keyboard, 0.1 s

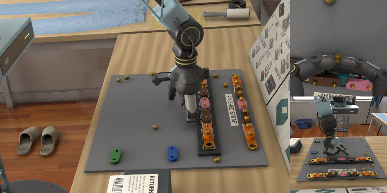R 67 722 1228, -1 100 7, -12 -7 99, 7, tips 0 -18 158, 30 112 167, 0 12 160, -30 112 167. Camera 1512, -4 47 88, 100 9 0

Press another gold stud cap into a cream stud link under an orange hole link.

> d2 r13 s3 q4 x7 index 0 -1 1 ring 0 -2 2
